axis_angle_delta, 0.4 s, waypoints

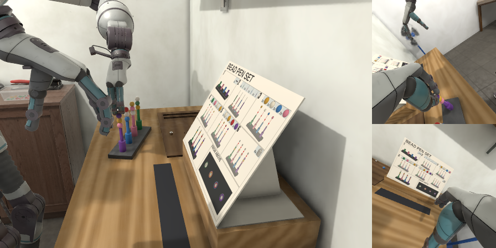R 488 -348 289, 0 0 -100, 100 0 0, 119, tips 21 -14 152, 30 130 154, 6 130 155. L 473 73 178, 1 1 -100, -19 98 1, 1, tips 22 -47 153, 33 -69 155, 8 -67 154. Base. Camera 720 -845 482, -1 93 -37, 100 1 -1

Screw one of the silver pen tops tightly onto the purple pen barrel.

right position: 0.0 0.0 0.0; rotation: 0.99 0.03 0.13 0.1; thumb: 0.0 0.0 0.0; index: 0.0 0.0 0.0
left position: 0.2 -0.1 0.0; rotation: 0.00 0.03 -1.00 28.9; gripper: 0.0; thumb: 0.1 -1.0 -0.3; index: -0.1 0.5 -0.2; middle: 0.0 0.4 -0.2
base: 0.0 0.0 0.0
